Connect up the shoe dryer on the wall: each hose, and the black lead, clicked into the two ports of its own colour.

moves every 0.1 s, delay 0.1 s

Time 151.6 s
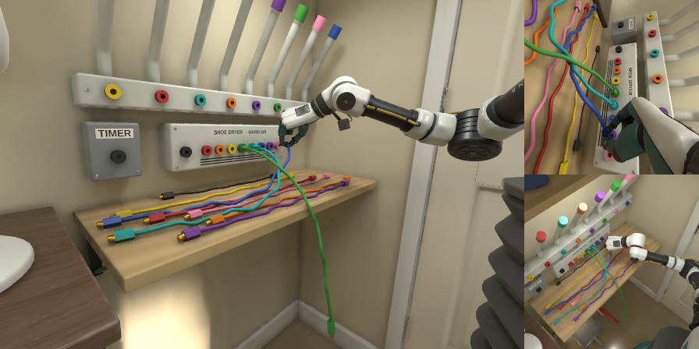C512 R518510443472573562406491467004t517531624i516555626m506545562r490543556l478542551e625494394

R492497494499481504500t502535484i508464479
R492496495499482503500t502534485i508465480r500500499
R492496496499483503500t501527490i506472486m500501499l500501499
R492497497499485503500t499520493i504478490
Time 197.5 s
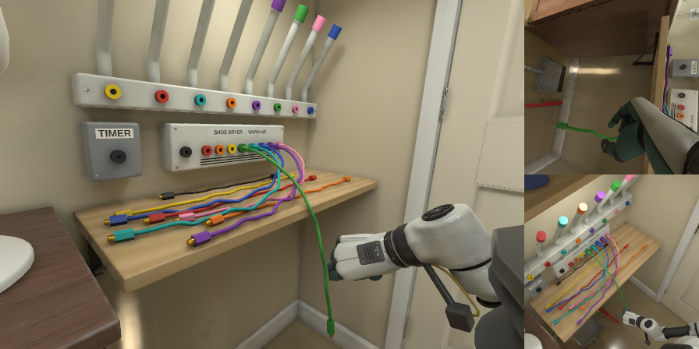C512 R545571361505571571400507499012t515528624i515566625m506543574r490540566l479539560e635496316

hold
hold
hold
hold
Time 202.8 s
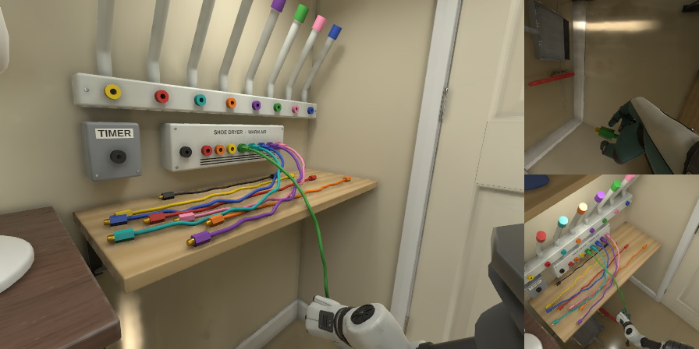C512 R544612375540559570410514541013t515527624i516566626m506544574r490540566l479539560e599532296

Rt500504500i500495500
Rt500504500i500495500
Ri500494500
Rt499504500i500494500
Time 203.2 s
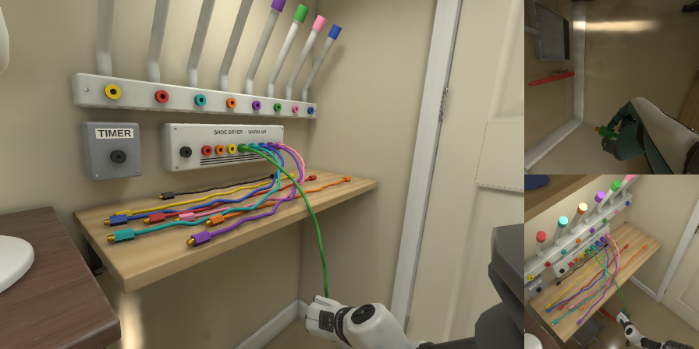C512 R544612375540559570410514541006t515531624i516561626m506544574r490540566l479539560e599532296

Rt500505499i501493498m500500499
Rt502517494i503483493m500500497r500500497l500500498
Rt503528488i505474487
Rt504531486i506473486m500500497r500500497l501500497
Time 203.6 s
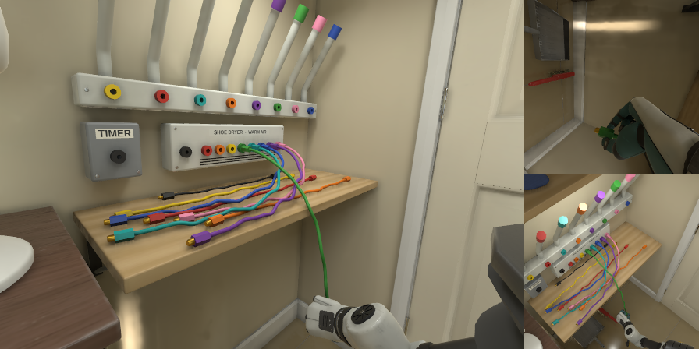C512 R544612375540559570410514541003t515533624i516558625m506544572r490540564l479539558e599532296

Rt504531487i506471486m500500497r500500497l501501497
Rm500500497
Rm500500497r500500497l500500498
R500495499t504533484i507468482m500500497r500500497l500500498
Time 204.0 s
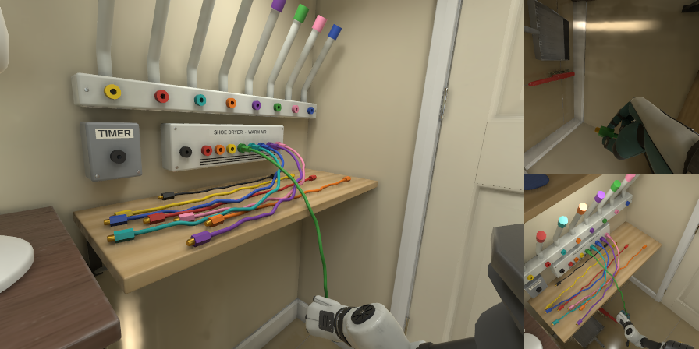C512 R544612375540559570410514541003t515533624i516559625m506544569r490540561l479540555e599532296

R501489499500501501500t504534484i507467482m500500497l500500498
R503476499501503504500t504534483m500500497r500501497l500501498
R505463501501505506500m500500497l500501498
R507450501502507509500
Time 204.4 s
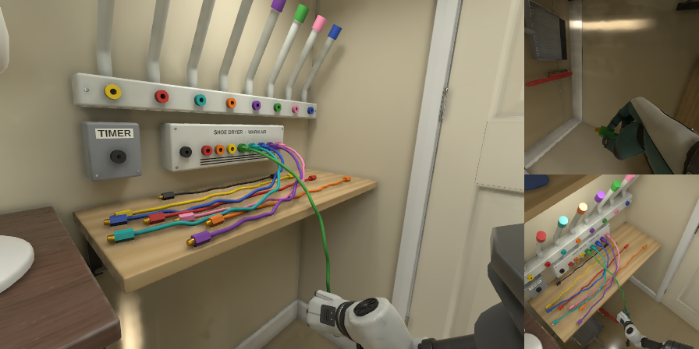C512 R545605375540561569411510544003t515534624i516559625m506544565r491541557l479540552e604530295

R507443503503510511500m500501498r499501499l500501499
R507440504505512513500
R505438506506513513500
R504440507507514513500t504534484m500500499r500501499l500501499
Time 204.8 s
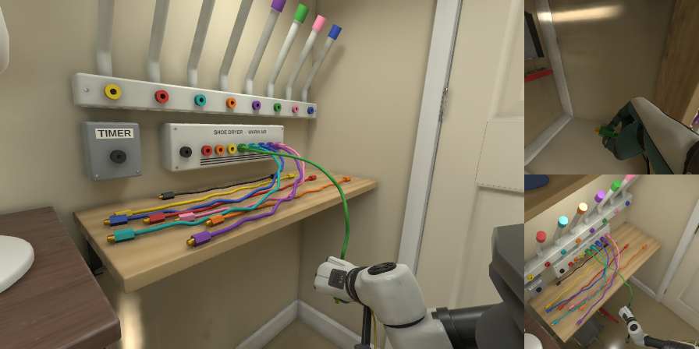C512 R548584376539564566417493556003t515534624i516559625m506545563r490542557l478541551e614524298

R503443508507514513500
R502447509508514514500
R500448510508514514500
R499451511509514514500
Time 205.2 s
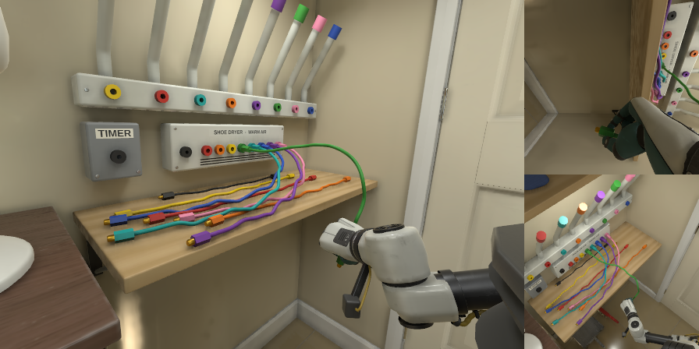C512 R549564379539565565431474568003t515534624i516559625m506545563r490542556l478542551e619519303

R498452512509514514500
R498453514509514514500
R497454515509513514500
R496455517508512515500
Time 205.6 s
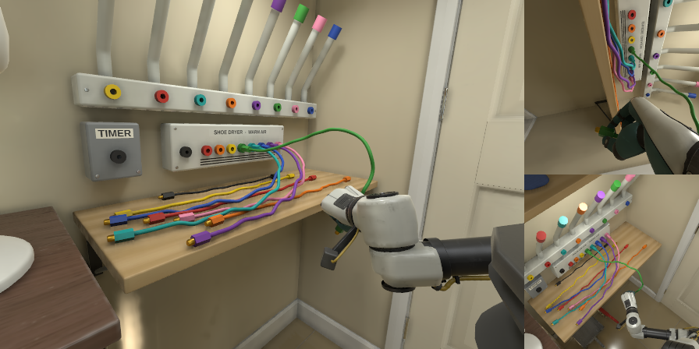C512 R548547385539565565450455574003t515534624i516559625m506545563r490542556l478542551e618517312

R495456518508512515500
R494456520507511516500
R493457521507511517500
R492457523505510518500
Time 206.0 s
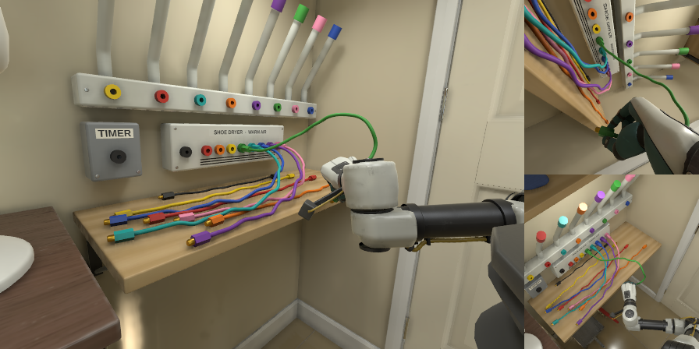C512 R546531392535566566472440575003t515534624i516559625m506545563r490542556l478542551e615512324

R491458525504510518500
R489459527503509518500
R488460529502509519500
R488461531501508519500
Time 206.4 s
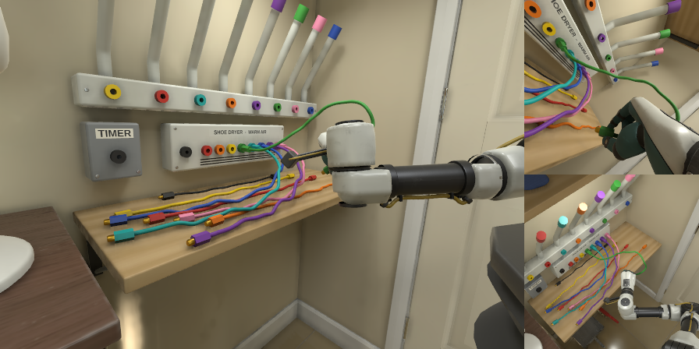C512 R542515404524572565500433574003t515534624i516559625m506545563r490542556l478542551e610502339

R487462533501508519500
R486464534500508519500
R485465536499508520500
R484465538498508520500
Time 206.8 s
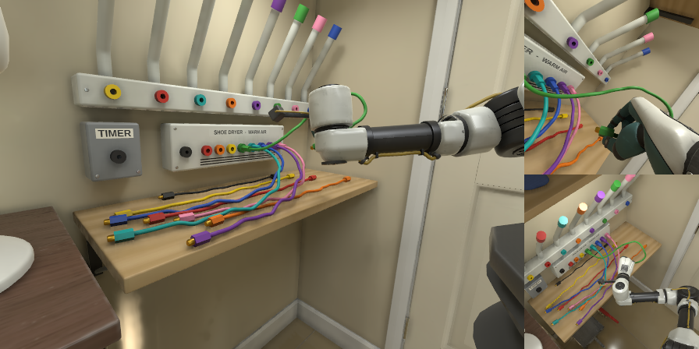C512 R537504416514576564522435573003t515534624i516559625m506545563r490542556l478542551e604489351

R484465541498509519500
R483467543498509519500
R482468545499509518500
R482469546500509517500
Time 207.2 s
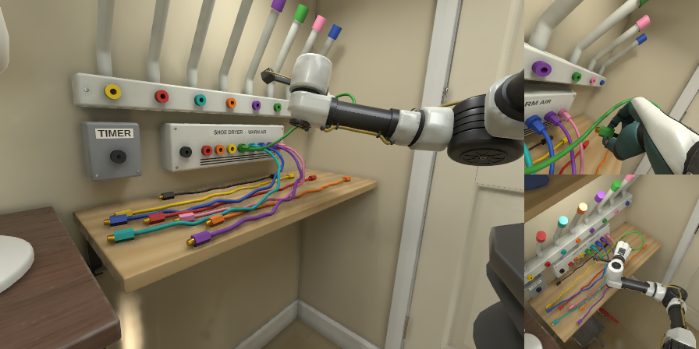C512 R531491434501580560548447570003t515534624i516559625m506545563r490542556l478542551e587497352

R481470548501509515500
R481473547501509513500
R481479545502508511500t505535483i508465481r500501500
R483485536502507509500
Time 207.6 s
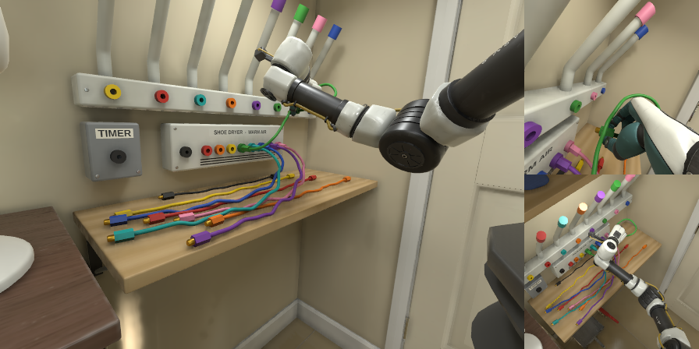C512 R524483450494579561562455564003t515534624i516559625m506545563r490543556l478542551e560496354

R486491525502504506500
R491495514
R496498506501501501500
R499498501
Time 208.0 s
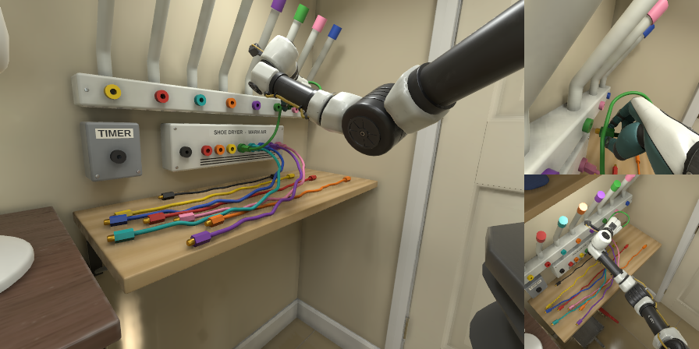C512 R520481458493578562567458561003t513534624i516559626m506545563r490543556l478542551e549491354

hold
R500497498501500500500
hold
hold
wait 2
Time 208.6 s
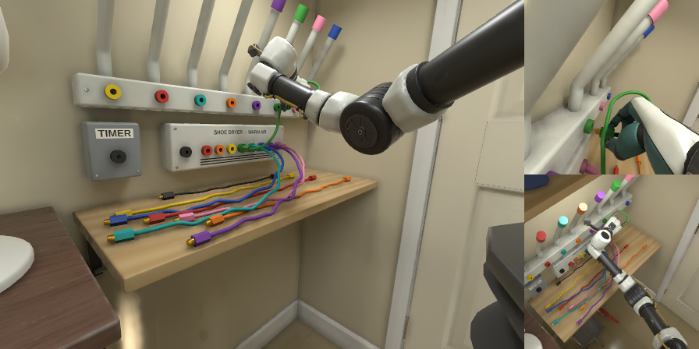C512 R520481458493578562567458561003t513534624i516559626m506545563r490543556l478542551e549491354

R501498498
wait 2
R501497498500502501500
R501497498501503501500
R500497499502506502500
R499497500502508502500
R497498502502508502500
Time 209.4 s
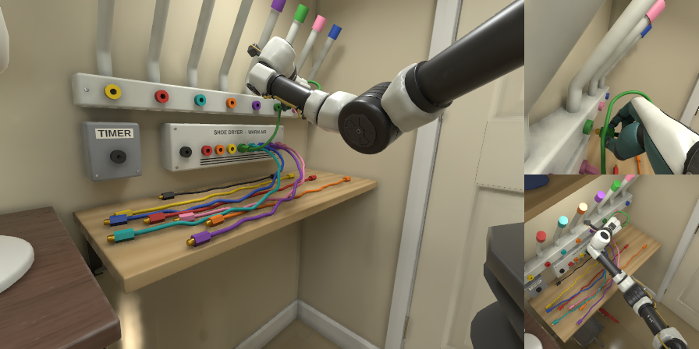C512 R520481458494577564571458557003t513534624i516559626m506545563r490543556l478542551e546490353

R495498504501506502500
R494498504501504501500
R495497503
hold
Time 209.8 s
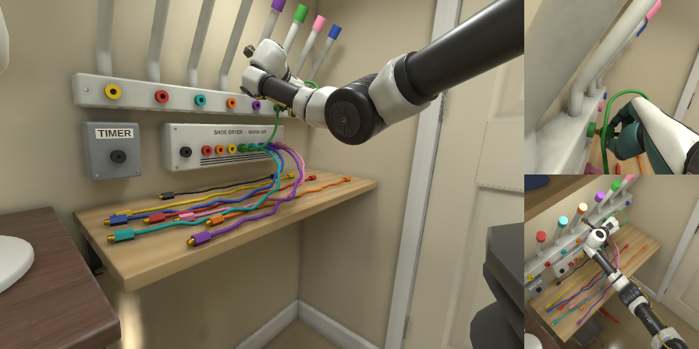C512 R518481460498576565575459551003t512534623i516559626m506545563r490543556l478542551e540486353

hold
hold
hold
R500498498501501501500
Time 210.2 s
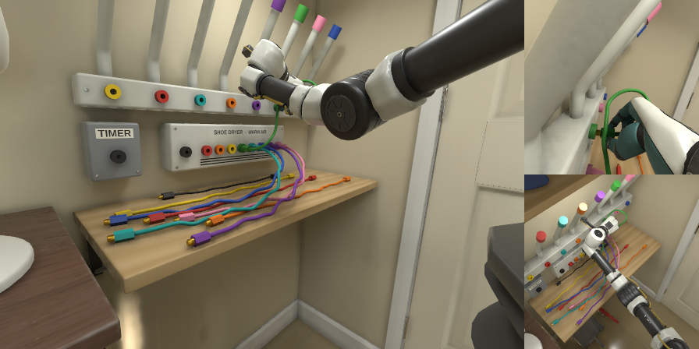C512 R518481461498576565576458551002t511535623i516559626m506545563r490543556l478542551e540486353

R501498497503503503500
R501499497504504504500
R501499498504505504500
R500498499503504503500
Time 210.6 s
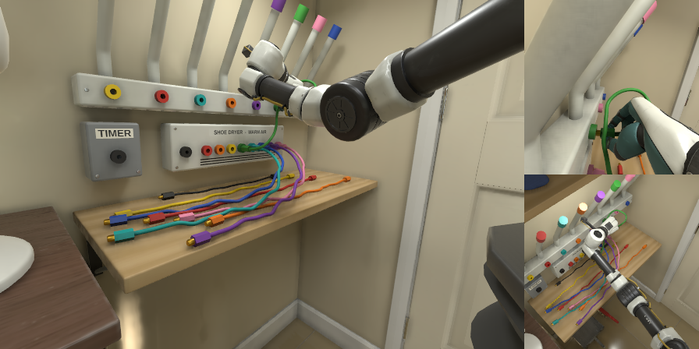C512 R518481460498573568579459546002t510534623i516559626m506545563r490543556l478542551e540487353

R498497500
R498498500
hold
hold
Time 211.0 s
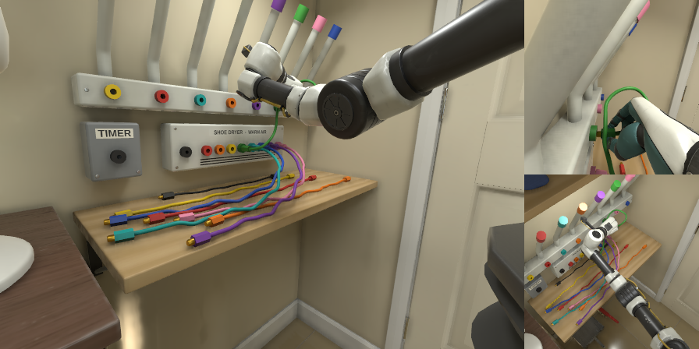C512 R518481461499572569581460543002t509535623i516559626m506545563r490543556l478542551e538485353

hold
hold
R501499498
R502499497
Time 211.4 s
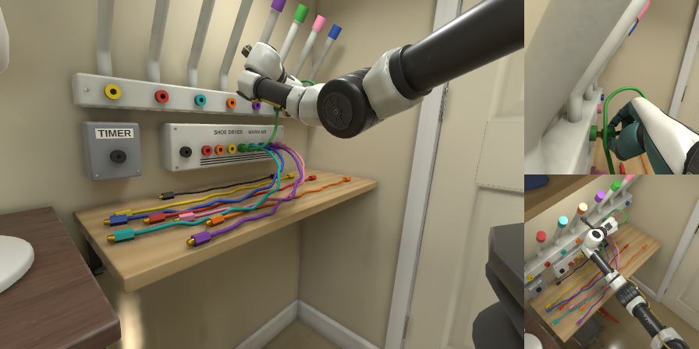C512 R518481461499572569581460543002t508535623i516559626m506545563r490543556l478542551e538485352

R503498497
hold
R502497497
hold
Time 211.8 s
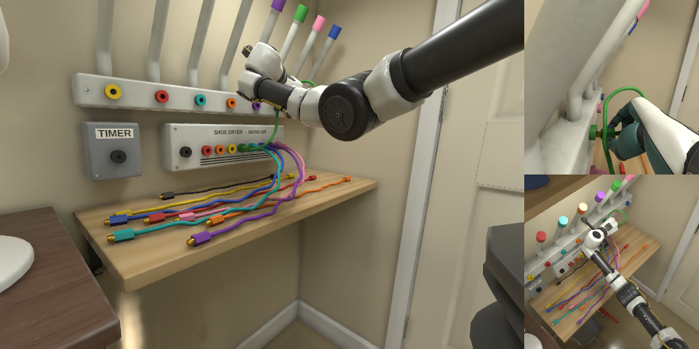C512 R518481460498572569581460544002t509535623i516559626m506545563r490543556l478542551e539486353

hold
hold
hold
R502497499
R503496499
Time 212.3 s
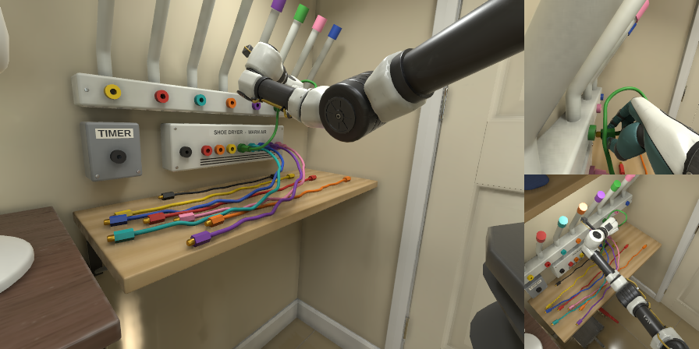C512 R519481460499572569581460544002t509535623i516559626m506545563r490543556l478542551e539487353

R503495499
R502496499
hold
R499497500
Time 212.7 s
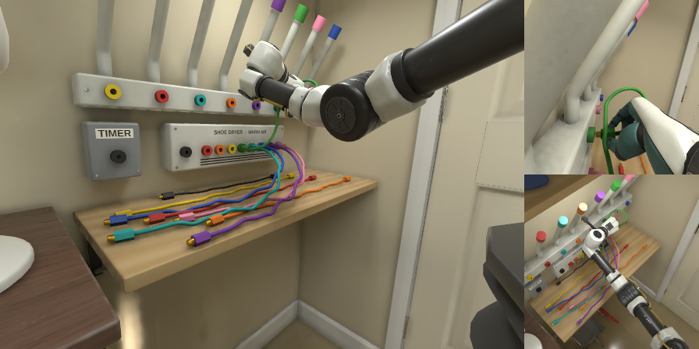C512 R519480460499572569581460544002t509535623i516559626m506545563r490543556l478542551e540486353

R498498501
R496498501
hold
R499498500
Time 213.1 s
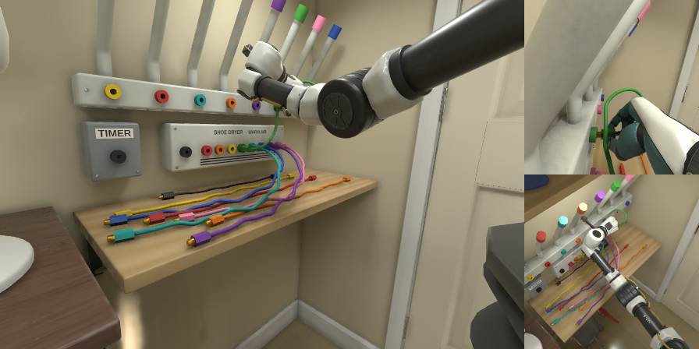C512 R518480461499572569581460543002t508535623i516559626m506545563r490543556l478542551e538485353

hold
hold
hold
hold
R499499498503498504500
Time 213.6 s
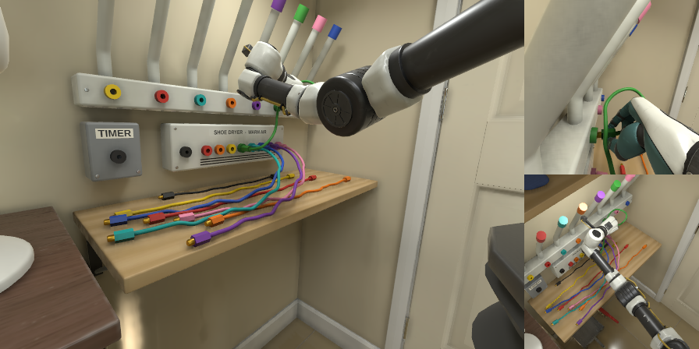C512 R518480461499572569581460543002t508535623i516559626m506545563r490543556l478542551e538485353

R499501498506496507500
R500502498510494511500
R499503498511493512500
R499501498509494510500
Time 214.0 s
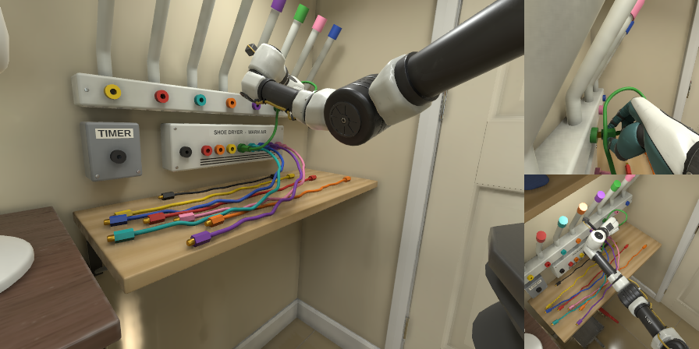C512 R518481461487564576582464544002t508535623i516559626m506545563r490543556l478542551e545491353

R498500498505496505500
hold
hold
hold
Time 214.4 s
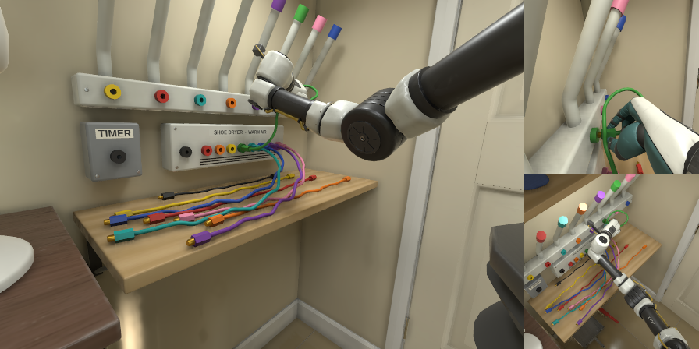C512 R518481461482560578582466545002t508536623i516559626m506545563r490543556l478542551e549494353

R495498500500500501500
R494498501501501501500
R492498502501502501500
R492498502t512533485i508463480
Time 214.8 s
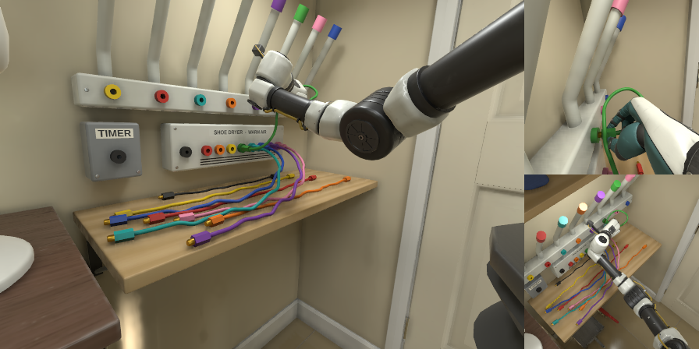C512 R518481462483560578583466544001t507536622i516560626m506545563r490543556l478542551e547493352

hold
hold
R494500500
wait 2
R493500499
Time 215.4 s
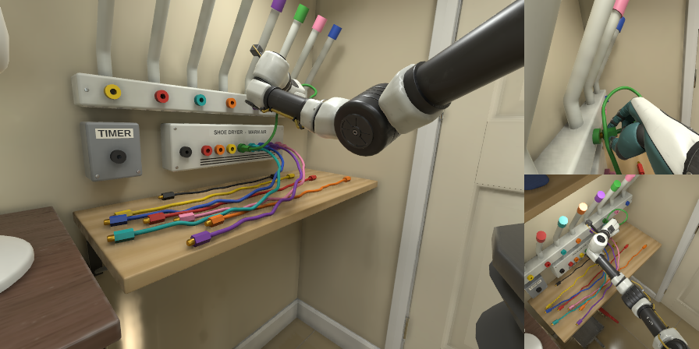C512 R517481462485559579584466542000t505538622i515561626m506545563r490543556l478542551e545492352

R491500498500497500500
hold
R491500498499496500500
Rt513530486i508459479
hold
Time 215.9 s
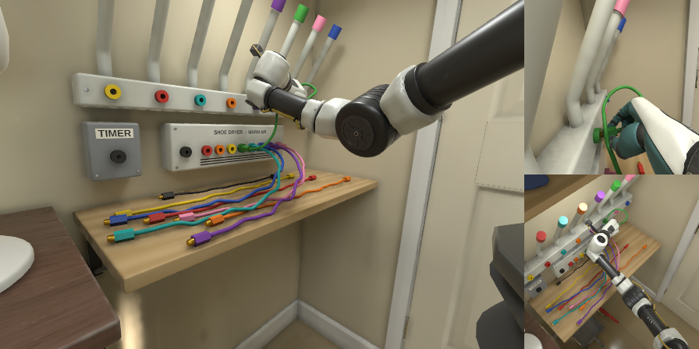C512 R517481462483560578583466544000t506540621i515563627m506545563r490543556l478542551e546492352

hold
hold
Rt513529486i508457478
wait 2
R497501499500493500500t512524489i507461482
R501501498501487500500t512520492i506465485
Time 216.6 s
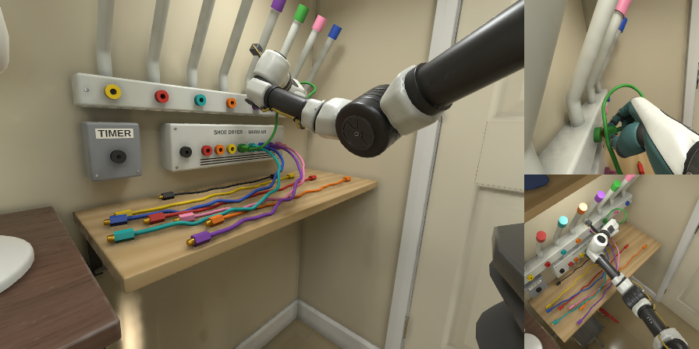C512 R517481462483560578583466544000t506542621i515564627m506545563r490543556l478542551e547493352

R504501498501483500500t511518493i505467487
R505500497501483500500t510517494i505469488
R503499497500486500500t509517494i505471489
R502498497500490500500t508516494i504473490
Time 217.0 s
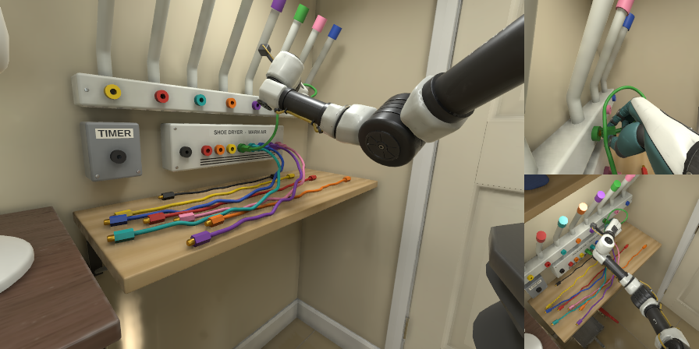C512 R518481461468559574572464560001t510538623i515563627m506545563r490543556l478542551e562496354

Rt507517494
Rt507516495i505474491
hold
Rt506515495i503475491
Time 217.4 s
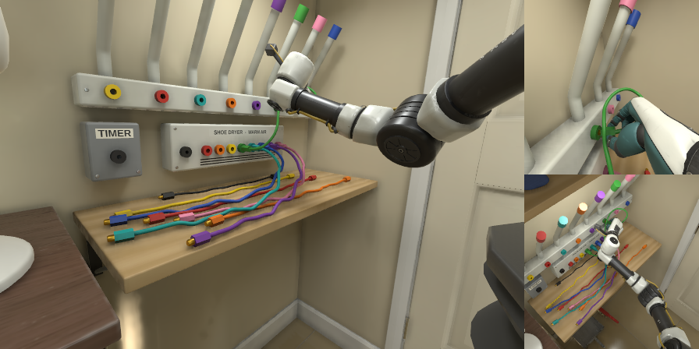C512 R519482461465559573570465562000t512538624i523562628m506545563r490543555l478542551e566496355

R498497497
hold
hold
hold
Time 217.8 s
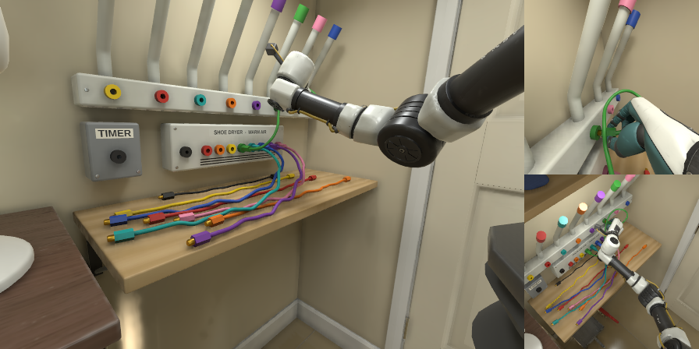C512 R519481461465559573570465563002t509537624i515562627m506545563r490543556l478542551e566496355

Rt507513496i504479493
Rt506511497i503481494
Rt507510498i503482495
R498499498t506508498i502483495
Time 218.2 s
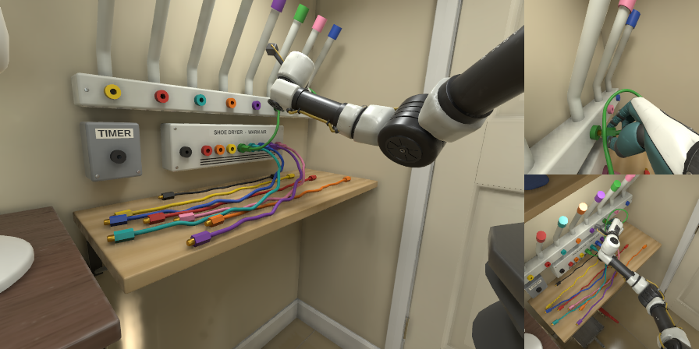C512 R519481461465559573570465563002t509537624i515562627m506545563r490543556l478542551e566496355

Ri502484495
Rm500500501l500500501
Rt506507499i502484496r499500501l501499501
R498498498i502485496m500500502
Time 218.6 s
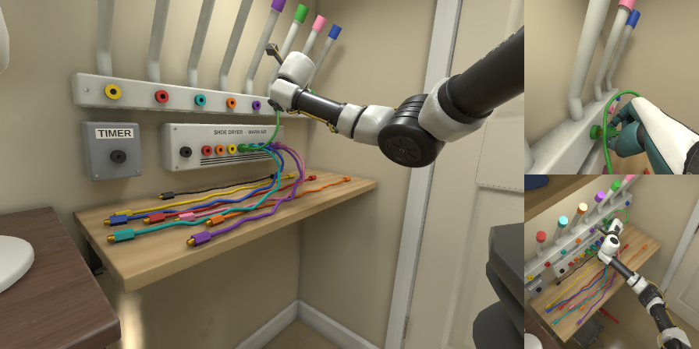C512 R519481461465559573570465563002t509536624i515562627m506545563r490543556l478542551e566496355

Rr500499502l501499501
hold
Rm500499501l500500501
Rt507517494i504478492m500499502r500500501l500500501
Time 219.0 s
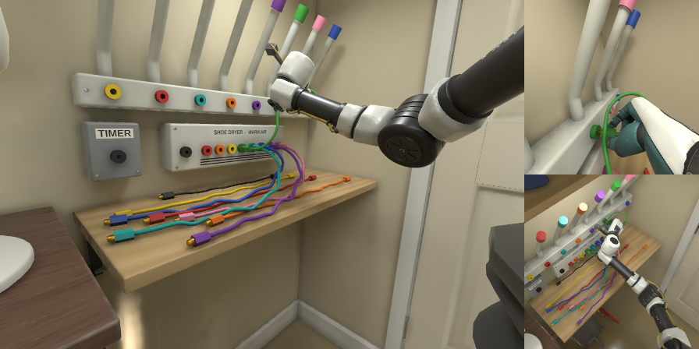C512 R519481461465559572569465563003t510535625i515561627m506545565r490542558l479541552e566496355

Rt508529488i506466485
R496498499t510538481i509458477m500500499
R493498501m500501498r500501499l500500499
R489498501i508458477r500501498l500501498
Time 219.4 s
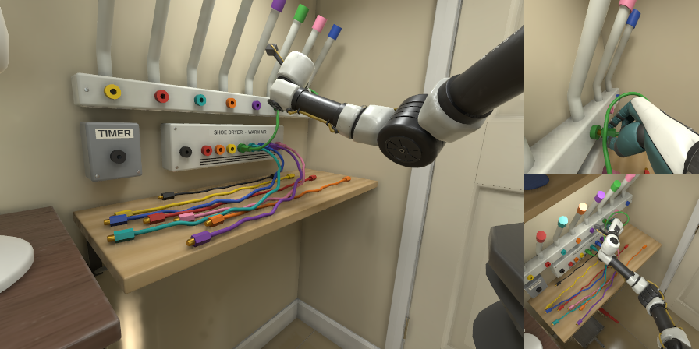C512 R518481461465559572570465563001t509537624i516561627m506544565r490542558l478541553e565496355

R487498502m500501498
R487499502
R488499502
hold
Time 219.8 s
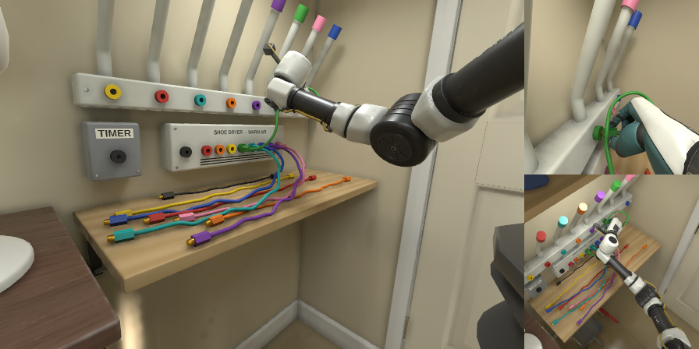C512 R517481462466560573570465562000t506538623i515562627m506545563r490543557l478542551e561496354

hold
R488501501501500501500t513535482i509455475r500500499
R485502500501502502500
R483503500502503502500
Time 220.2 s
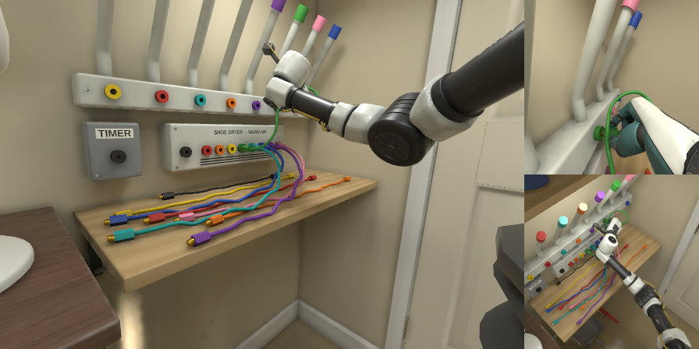C512 R517481462467559573571464561000t505540622i515563627m506545563r490543556l478542551e558496354

R483503500501502502500i510453474
R485503500501500501500
R487503501500499501500
hold
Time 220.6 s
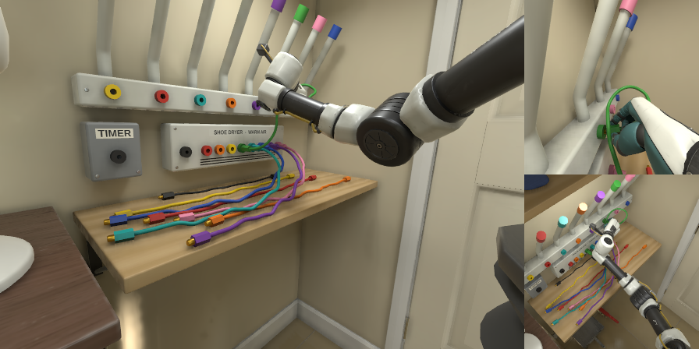C512 R515481461470557576575464556000t503547620i514568628m506545563r490543556l478542551e554496353

hold
R496501501500496500500t515524488i510450476
R501499500499495500500t514519492i508454481
R504498499499495499500t514516493i508457483
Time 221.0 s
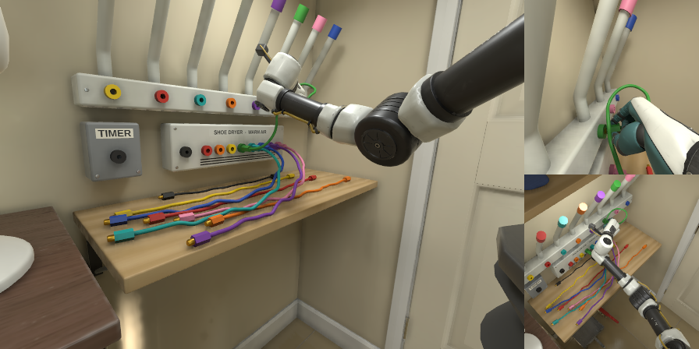C512 R515481461469557576574465557000t504546620i515568628m506545563r490543556l478542551e557496353

R504498499500495500500t513515494i507460485
R503499498503495503500t512515494i506464486
R503499498507495506500t511516495i505467488
R502500497510494509500t511516495
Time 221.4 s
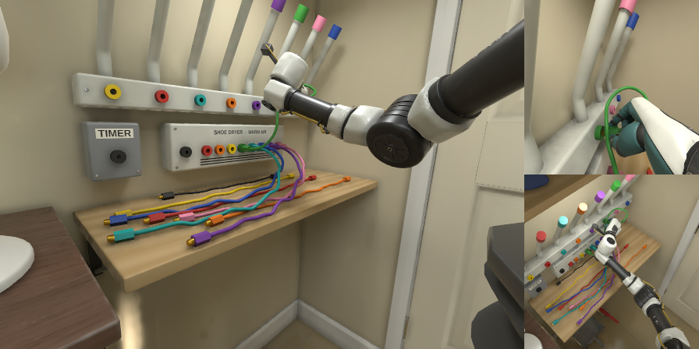C512 R517481462464554576572465560000t505541622i515564628m506545563r490543556l478542551e564497354

R502500497512493511500t511516495i505470489
R501500497513492512500
R501500497514492512500t511516495
R501499497511494509500i505472490
